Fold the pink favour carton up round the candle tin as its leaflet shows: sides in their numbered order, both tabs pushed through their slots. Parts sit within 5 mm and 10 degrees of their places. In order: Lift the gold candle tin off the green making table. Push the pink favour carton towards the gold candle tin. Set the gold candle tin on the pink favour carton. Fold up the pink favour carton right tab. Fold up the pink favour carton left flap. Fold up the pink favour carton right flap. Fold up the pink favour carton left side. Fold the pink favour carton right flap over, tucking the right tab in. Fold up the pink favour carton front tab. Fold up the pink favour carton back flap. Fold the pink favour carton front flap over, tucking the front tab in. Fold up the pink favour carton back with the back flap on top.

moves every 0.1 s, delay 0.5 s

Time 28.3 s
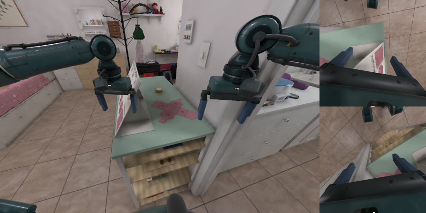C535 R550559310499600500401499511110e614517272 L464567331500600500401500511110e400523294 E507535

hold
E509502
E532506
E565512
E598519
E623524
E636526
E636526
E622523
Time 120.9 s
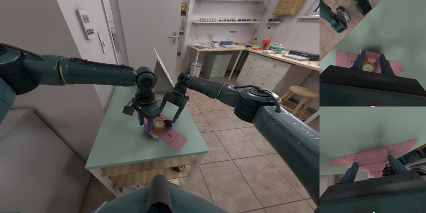C539 R511601346455576453573500431087e572551307 L488594322493600493428500569039e422524301 E500539

hold
hold
hold
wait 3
L500501501
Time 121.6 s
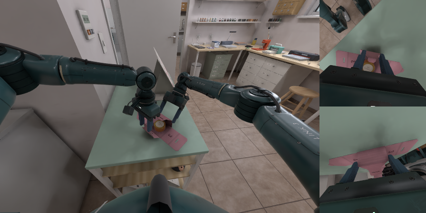C539 R511601346455576453573500431087e572551307 L488594322493600493428500569039e422524301 E500539

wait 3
L504500506498500502500
L509499510496500504500
L511499511496500504500
L511499511497500503500
L513500514502500498500
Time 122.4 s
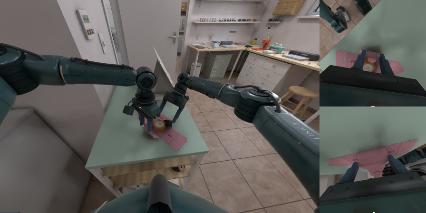C539 R511601346455576453573500431087e572551307 L488594322493600493428500569039e423524301 E500539

L516501517507500493500e504498500
L515503516509500492500
L513505514508500492500
L507504508505500495500
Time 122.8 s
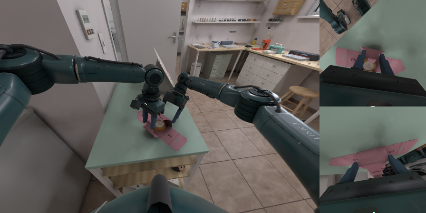C539 R511601346455576453572500431087e572551307 L491593326489599489428500570039e429524303 E500539

hold
hold
L501503502
L503506503
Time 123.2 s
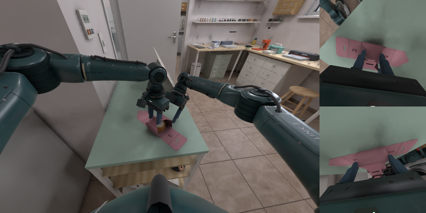C539 R511601346455576453572500431087e572551307 L498594333497600497428499570039e433524304 E500539

L503506503
L502505502
L501506502
L502506502
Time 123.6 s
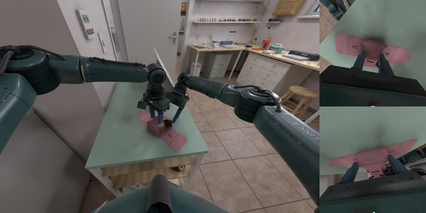C539 R511601346455576453572500431087e572551307 L499594334500600500428500569039e432525304 E500539

hold
hold
hold
hold
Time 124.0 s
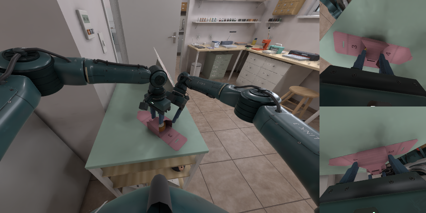C539 R511601346455576453573500431087e572551307 L500596335499600500428499569039e433526305 E500539

L501501501
L501502502
L502503502
L502503503
L502503503
L502503502
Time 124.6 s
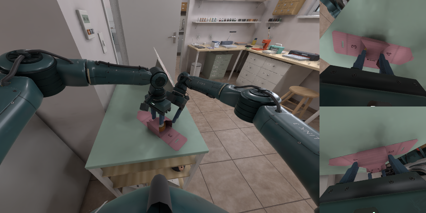C539 R511601346455576453573500431087e572551307 L500598335499600500428499569039e434527305 E500539

L501503502
L501503501
L500503501
hold
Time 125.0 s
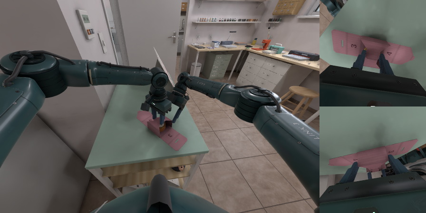C539 R511601346455576453573500431087e572551307 L501598336499600500428499570039e435528305 E500539

hold
hold
L499502500
L499503499
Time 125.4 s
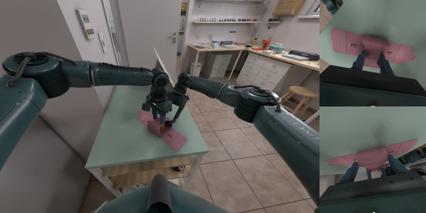C539 R511601346455576453573500431087e572551307 L501599337500600500428499570039e435528305 E500539

L499505499
L499506500
L500506501
L500505501
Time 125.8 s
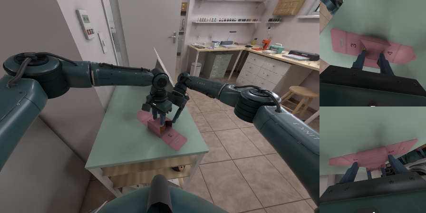C539 R511601346455576453573500431087e572551307 L502599337500600500428499569039e435529305 E500539

L499505500
hold
L499504500
hold
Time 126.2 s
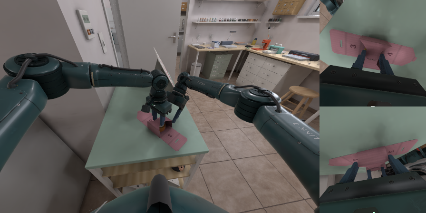C539 R511601346455576453573500431087e572551307 L501600336500600500428500569039e435529305 E500539

hold
L499502500
L499501500500500500512
L499500500
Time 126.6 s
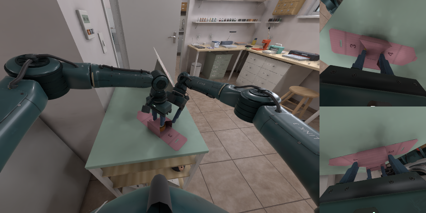C539 R511601346455576453573500431087e572551307 L501601337500600501428499569039e435529306 E500539

hold
hold
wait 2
R500503500 L498496496
R500501500500499499512 L495491492
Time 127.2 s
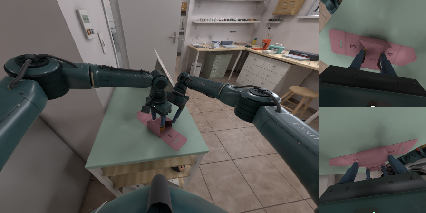C539 R511601346455576453573500431087e572551307 L501601336500600501428499569051e435529305 E500539

L493489490
R500500501 L493489489499501500500
R502497503 L492488490499504500500
R503494506 L490489491500508500500e489490495
R503491508 L486491494500512500500
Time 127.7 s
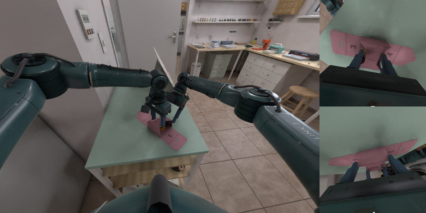C539 R511601346456576453573500431087e572551307 L500599335500600501428499569051e434529305 E500539

R503488508501499501500 L483494498500515500515
R505487509507491505500 L480498502500516501500
R507487509513481509500 L478500505500516501500
R508486508519472512500 L477501507499516500500
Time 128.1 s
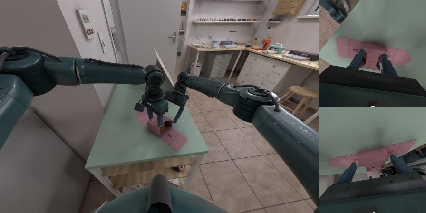C539 R512600347456577453573500432099e571551307 L497594331500600500431500572051e429526303 E500539

R509486508523465515510 L475501508499516500500
R514489504523461516500 L475501508500515500500
R519493500522460515500 L474501508501515500500e482501492
R521497495522460514500 L473501508500516500500e482500491
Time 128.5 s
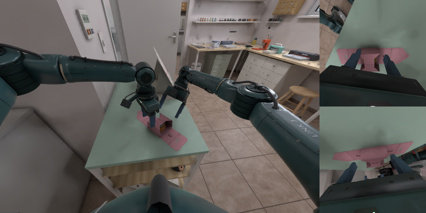C539 R514595351457578454579509440099e568549308 L489592330500600501449499586066e422524301 E500539

R522500491522459513500 L473501508500516500500
R523502488520459512500 L475504510500515500500
R523502487519458512500e533497488 L479505514500516500500
R523502485519457511500e532499489 L488507519500516501500
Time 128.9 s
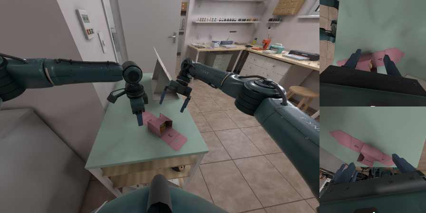C539 R519590353463584460592540497109e570545307 L478592334500600500472500596066e414527298 E500539

R522501484518456510500e530502487 L497509524500516501500
R521502482516456509500e527503487 L502509525500516500500
R517503481516456508500e525502487 L503508524501515500500
R508504479515455507500 L504507524501515500500
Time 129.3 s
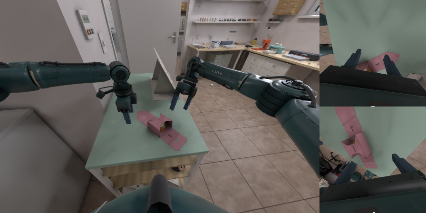C539 R529590349469589467563545563109e584544304 L466594338500600500496500600066e406528295 E500539

R500506477514455506500 L504507522500516500500
R495508478513455506500 L504507521500516500500
R494508479513454505500 L504507520501516500500
R494508480512454503500 L504506518501515500500
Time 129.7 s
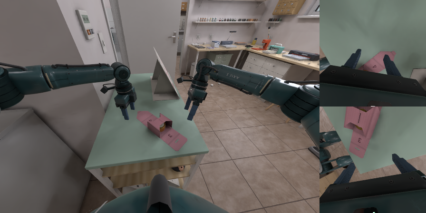C539 R538591341476594475501526596109e598544298 L465597348500600499521501598066e410531297 E500539

R494508482511454502500 L504506517501515500500
R493509484510453502500e500500500 L504505517501516500500
R493509484509453501500 L504506516500515500500
R493507486508453500500 L504505515500510500500
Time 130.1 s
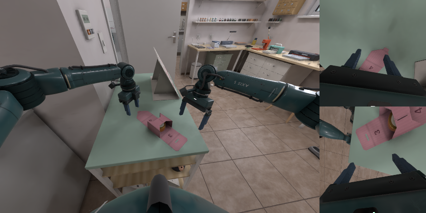C539 R538593332482597481443505582109e605546294 L466600357500600499541501591066e417535301 E500539

R494507487508453499500 L504504514501505500500
R494507487507453498500 L502503508
R493507488506455497500
R493506489504469498500
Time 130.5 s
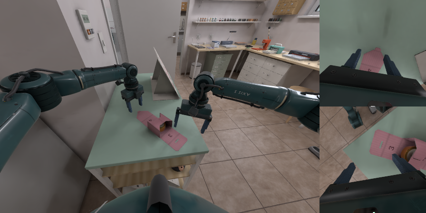C539 R536597324490599489403492523109e606547293 L468603365500600500562500579066e425539304 E500539

R493505490502484499500 L501500500500500500500
R496503494500494499500
L500500500
R500500500
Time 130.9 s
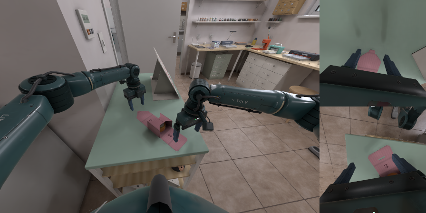C539 R532601317498600498417497444109e605548294 L469605370500600500569500572066e431541306 E500539

hold
hold
R500500500
hold
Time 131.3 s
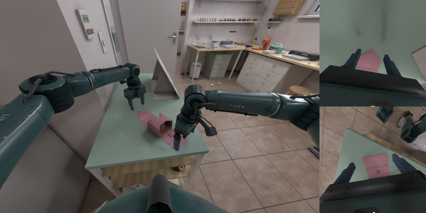C539 R530603314500600500432500427109e603549295 L470605370500600500570500572066e431541306 E500539

R500500499
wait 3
R498510498500501500493 L499510500500500500471e501500500
R496520497 L499519500e501505500
R497520498 L499518500
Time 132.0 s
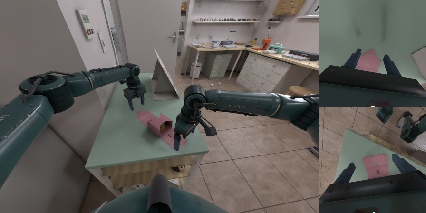C539 R530603314500600500432500427109e603549295 L469604370500600500569500572066e431541306 E500539

R499514499 L500513500
R500511500 L500511500
R500509500 L500509501
R500505500 L499506500
hold
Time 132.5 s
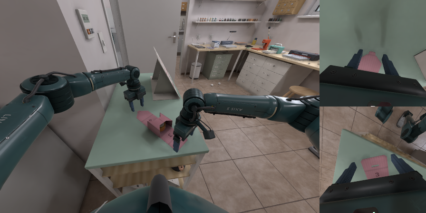C539 R529607313500600500431500428102e602551296 L469609370500600500569500572053e432542306 E500539

hold
R500503500 L500503500
R500503500500500500482 L500503499500500500481
hold
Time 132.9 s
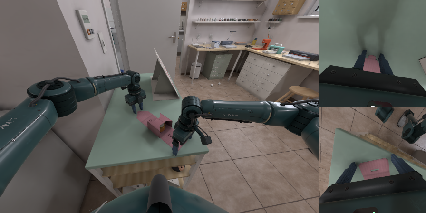C539 R529612313500600500431500428101e602554296 L469614370500600500569500572037e432545306 E500539

L501503500
hold
hold
hold
R501502502500500500495 L501503501500500499495
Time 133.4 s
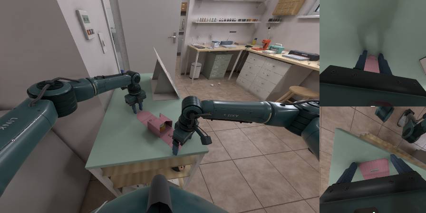C539 R529612313500600500431500428099e602554296 L469614370499600500569500572033e432545307 E500539

hold
hold
hold
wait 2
L501501500506501505500
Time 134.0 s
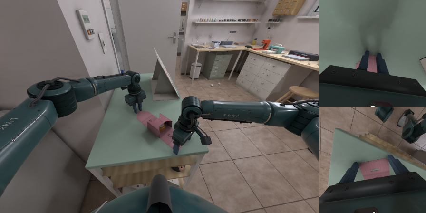C539 R529612313500600500431500428087e602554296 L469614370500600500570500572022e432545307 E500539

L501499500511501511500
L501498500512500512500
L501498500512500512500
L501498500512500513500
L501498499512500513500
L501499499512500512500e511489501
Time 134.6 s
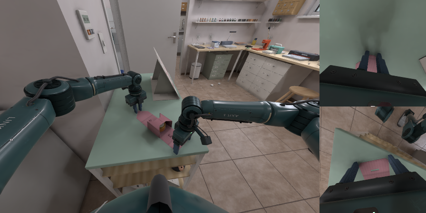C539 R529612313500600500431500428087e602554296 L469613370496600504570500572022e431544306 E500539

L501499499511500512500
L501499499511500513500
L501499498512500513500
L501500498512500512500
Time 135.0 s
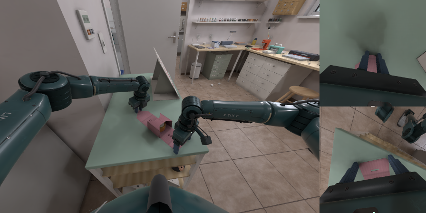C539 R529612313500600500431500428087e602554296 L469612370476594523570500572022e432539306 E500539

L501500499510500511510
L501500499506500507509
hold
hold
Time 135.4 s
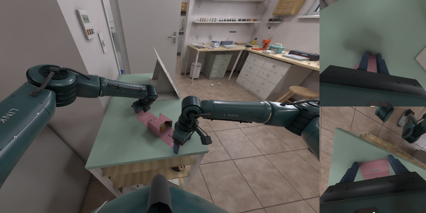C539 R529612313500600500431500428087e602553296 L469611370459582540570500572022e438536307 E500539

L499500501498500499500
L498498502494500494500
L496495504490500490500
L495496505488500488500
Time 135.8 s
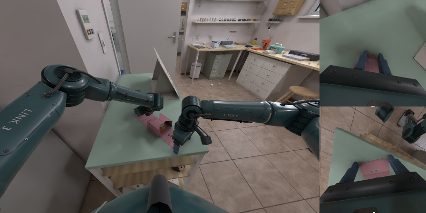C539 R529612313500600500431500427087e602553296 L470611369447567552570500572031e444536307 E500539

L496498505487500487469
L496501504487500487500
L496502505487500487500
L496503505488500487500
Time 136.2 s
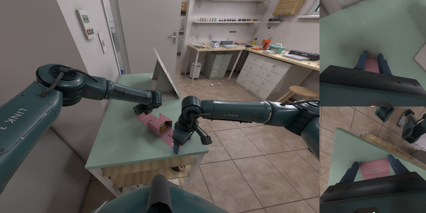C539 R529612313500600500431500427087e602553296 L469611370449571549570500572031e442535307 E500539

L496504504488500487500
L497504503487500487500
L499505501487500487500
L500506501488500487500
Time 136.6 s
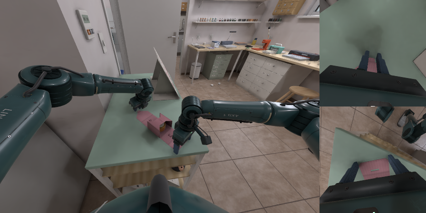C539 R529612313500600500431500427087e602553296 L467610372467589532570500572018e434536306 E500539

L501506500489500488500
L502505498493500493500
L503502497
L504500497
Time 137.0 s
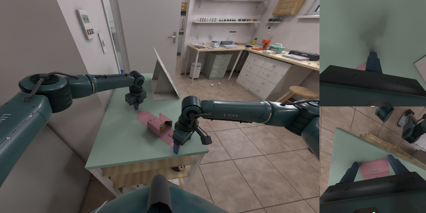C539 R529612313500600500431500427087e602553296 L466611373486598513570500572000e431541306 E500539

L503500497500500500500
L503498497
L503496497e498494500
L505497496e499495501
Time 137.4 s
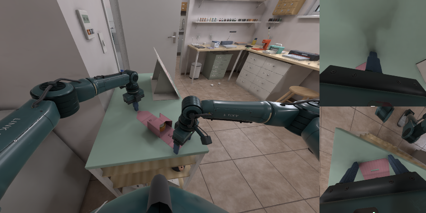C539 R529612313500600500431500427087e602553296 L466613373500600500570500572000e433546307 E500539

L507500494e498498499
L507502493e498499500
L507501493e497497499
L508501493
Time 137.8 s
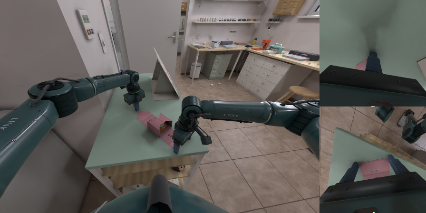C539 R529612313500600500431500427087e602554296 L468613371500600500570500572000e432546306 E500539

L508502493
L507502493
L507501493
L508500493
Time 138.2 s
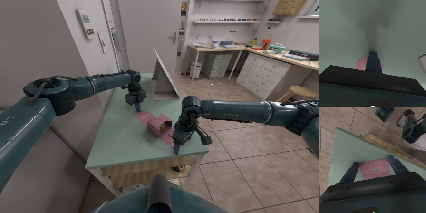C539 R529612313500600500431500427087e602553296 L470612369500600500570500572000e431544306 E500539

L507501493
L504504496
L501507499
L500506500
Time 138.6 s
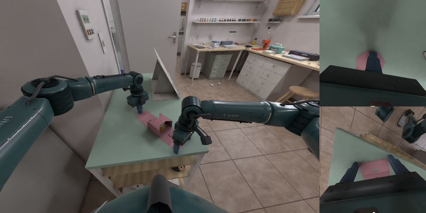C539 R529612313500600500431500427087e602554296 L474613366500600500570500572000e431543306 E500539

hold
hold
hold
hold
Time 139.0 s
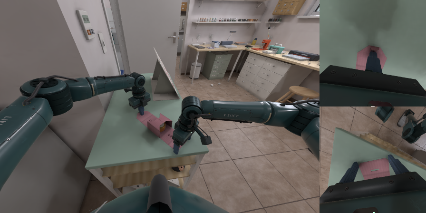C539 R529612313500600500431500427087e602554296 L476613363500600500570500572000e430543306 E500539

R500498500
R500494500
R499490501498501498500
R499490501496500496500
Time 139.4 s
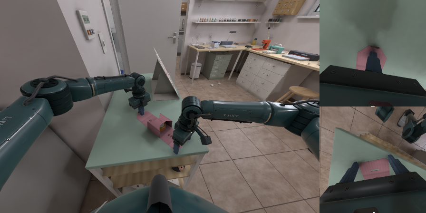C539 R529612313500600500431500427087e602554296 L476613364500600500570500572000e430543306 E500539

R499492502493500493500
R499494503490500489500
R498495503489500488500
R497495503489500488500
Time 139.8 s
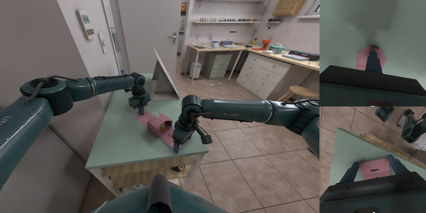C539 R529611313500600500431500428087e602553296 L476613363500600500570500572000e430543306 E500539

R496494504489500488500e470489512
R495494505490500488500e469482511
R494493506492500490500e470482509
R493492507494500492500e473484506 Le500501500
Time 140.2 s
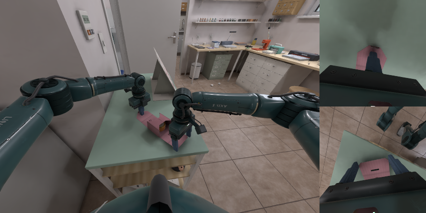C539 R529607314514598487431500427087e595551300 L476613364500600500570500572000e430543306 E500539

R493493508497500496500e480487504
R493495508e487489502
R492496509503500502500e495490500
R491497510505500505500e497489500
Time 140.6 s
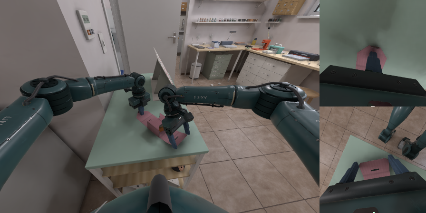C539 R528604315531590469431500428087e581546305 L476613364500600501570500572000e430543306 E500539

R491498510507500507500
R491500510508500508500
R491502510508500509500
R491504510509500510500
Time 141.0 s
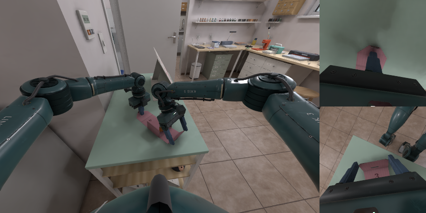C539 R525601317536587465431500428087e573540307 L476613364500600501570500572000e430543306 E500539

R490507510510500511500
R490507510511500512500
R492499507511500512500
R494490506511500512500
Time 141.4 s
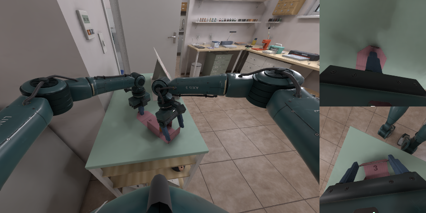C539 R521600321528592474431500428087e573537307 L476613364500600501569500572000e430543306 E500539

R492487507511500512500
R490487510510500511500
R487491513510500511500
R484496515509500511500
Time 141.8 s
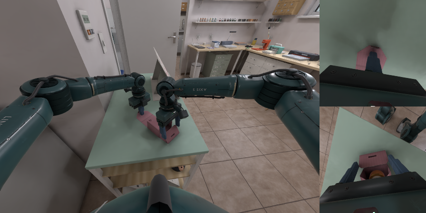C539 R517602325511599490431501428087e579537306 L476613364500600501569500572000e430543306 E500539

R484501515509500510500
R486503513509500509510
R491503508505500506500
hold
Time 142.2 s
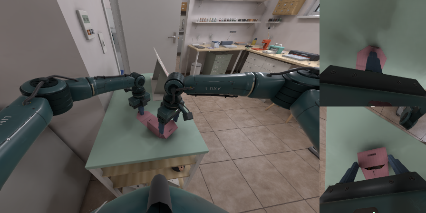C539 R513596329494600507431501428087e587536303 L476613364500600501570500572000e430543306 E500539

hold
R502498498
R512486490501500501500
R523475480501500502467
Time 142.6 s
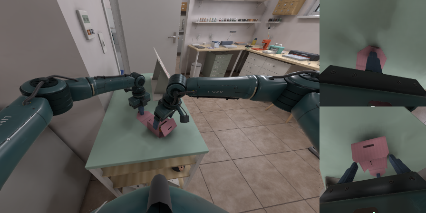C539 R507596335480596520431501428096e589538303 L476613364500600501570500572000e430543306 E500539

R531481472501500502500
R534496468e538495476
R531508471501500501500
R526518476
